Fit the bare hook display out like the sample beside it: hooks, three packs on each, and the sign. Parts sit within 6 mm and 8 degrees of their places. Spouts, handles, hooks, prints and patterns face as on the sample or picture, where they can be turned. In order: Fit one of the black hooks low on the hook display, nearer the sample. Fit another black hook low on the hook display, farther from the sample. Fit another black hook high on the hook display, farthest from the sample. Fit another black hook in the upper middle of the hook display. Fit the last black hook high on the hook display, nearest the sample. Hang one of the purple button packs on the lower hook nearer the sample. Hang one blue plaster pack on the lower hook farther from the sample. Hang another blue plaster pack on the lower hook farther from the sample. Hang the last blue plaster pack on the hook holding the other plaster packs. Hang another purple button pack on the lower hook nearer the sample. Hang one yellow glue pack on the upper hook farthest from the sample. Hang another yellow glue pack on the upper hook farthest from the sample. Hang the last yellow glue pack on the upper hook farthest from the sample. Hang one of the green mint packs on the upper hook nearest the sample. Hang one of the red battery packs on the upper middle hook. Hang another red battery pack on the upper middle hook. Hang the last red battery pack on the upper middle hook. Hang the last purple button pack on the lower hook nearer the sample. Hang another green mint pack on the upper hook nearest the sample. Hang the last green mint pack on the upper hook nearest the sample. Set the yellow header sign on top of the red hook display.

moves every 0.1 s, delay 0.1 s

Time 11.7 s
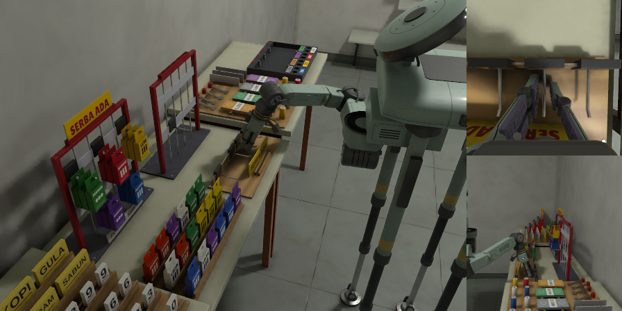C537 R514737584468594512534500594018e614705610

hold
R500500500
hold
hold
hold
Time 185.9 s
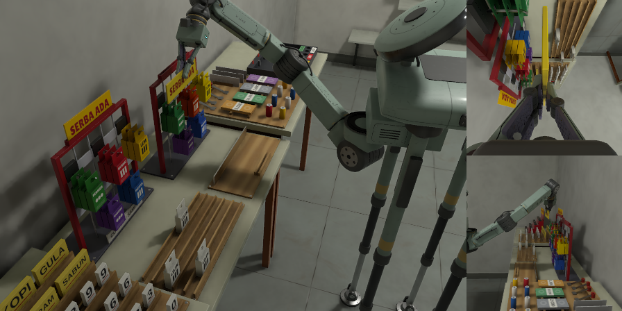C537 R462641540476571434594500466003e548653576

R497498500
hold
hold
hold
hold
B501498500
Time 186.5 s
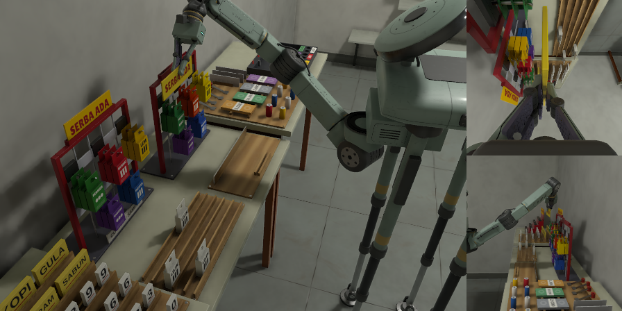C537 R461639540475571434594500465003e546652572

B503493500
B506486500
B509479500
B511474499
B513469499
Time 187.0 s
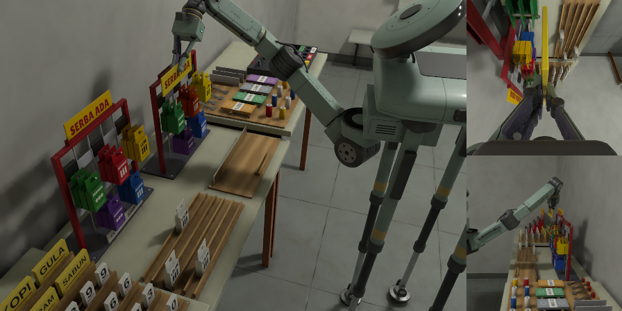C537 R459639549475571434594500465003e545652582

B516464500
B517461500
B517460499
B517461499
B516463500
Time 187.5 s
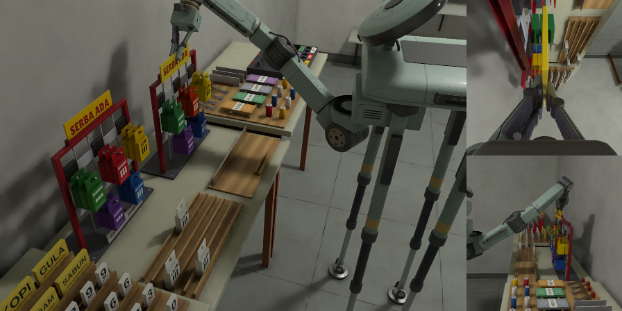C537 R455639572475571434594500465003e541652604

B514467500
B513470500
B511475499
B508482499
B505489500
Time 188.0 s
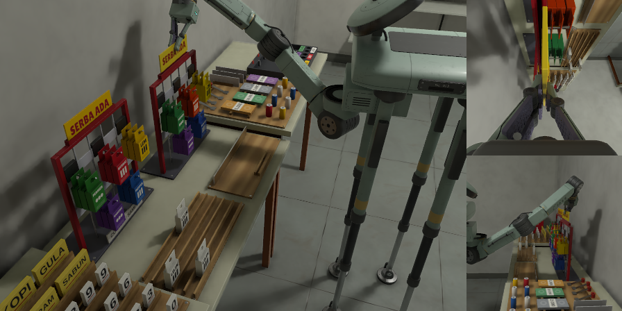C537 R452639588475571434594500465003e538652619

hold
hold
hold
hold
hold
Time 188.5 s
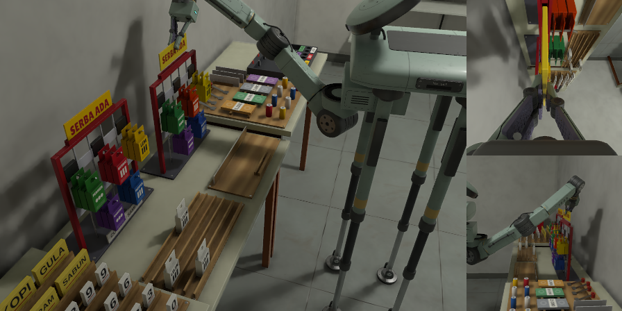C537 R452639589475571434594500465003e538652622

R499503497499500500500
R499505495498500500500
R499503496
hold
hold
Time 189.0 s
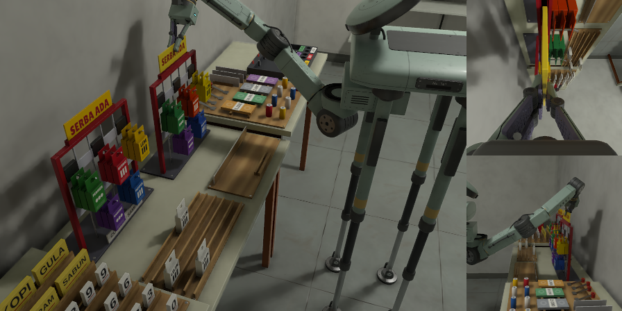C537 R452640588475570433594500465003e538653623

hold
hold
R500501500501500500500
R500502500
R500504500501500500500
R500505501
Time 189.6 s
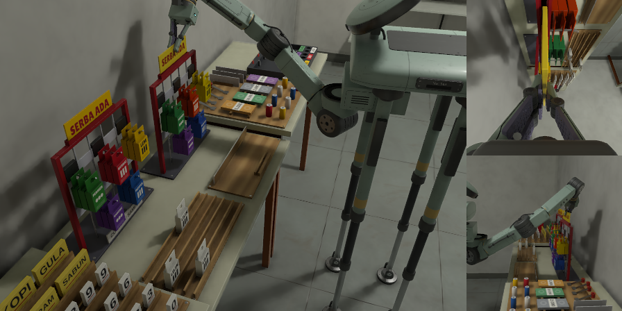C537 R452641588475571434594500465003e538653624

R500506501
R500506500
R500506500
R500506500
R500504500
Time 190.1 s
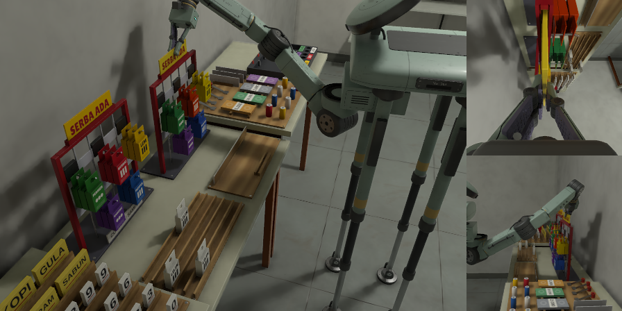C537 R452644588475571434594500465003e539655626

hold
R500500500
hold
hold
R500500500500500500518
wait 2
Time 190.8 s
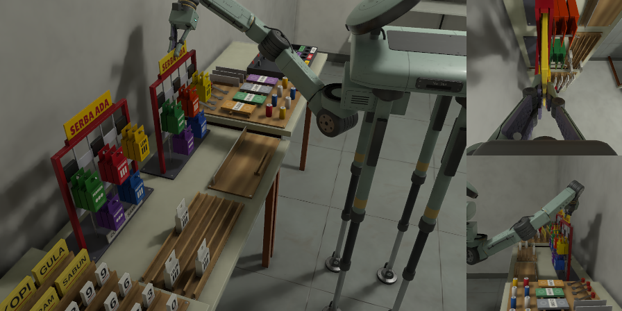C537 R452645588475571434594500465011e540655627

hold
hold
hold
R500496502
R502489505
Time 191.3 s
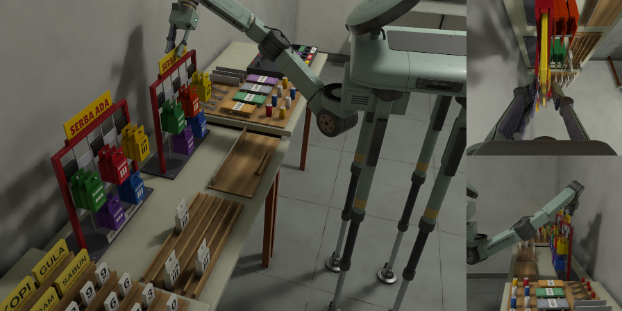C537 R452644588475571434594500465024e539655626

R505481507
R509474509
R518476505
R531486494
R540495487e530507533
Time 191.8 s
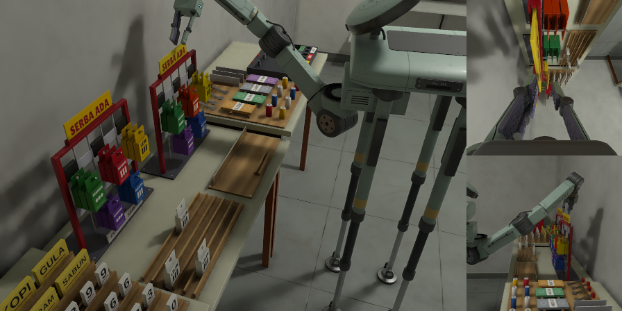C537 R460634590475571434594500465024e543650625

R543498485e530511532
R539500486
R537500486500500499500
R530500488
R522500491
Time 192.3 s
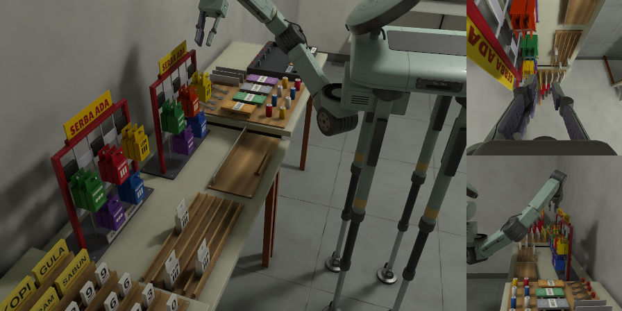C537 R481633583474571435593500464024e558653638

R513501495
hold
R501500500
hold
hold
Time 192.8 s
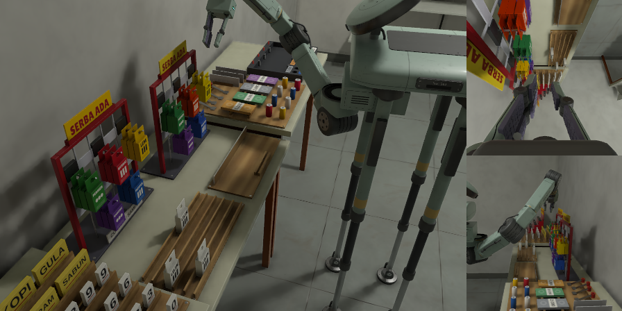C537 R484633581475571434594500465024e560654640

hold
hold
hold
hold
hold
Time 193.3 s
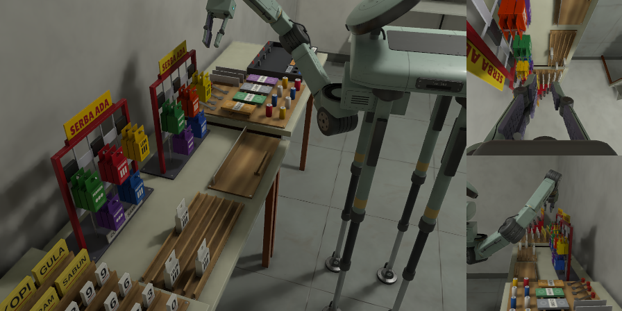C537 R484633581475571434594500465024e560654640

hold
hold
hold
hold
hold
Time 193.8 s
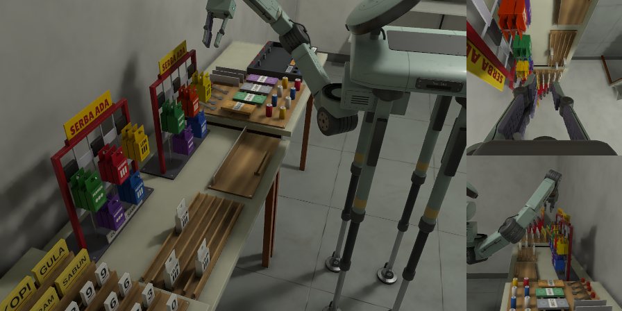C537 R484633581475571434594500465024e560654640

done
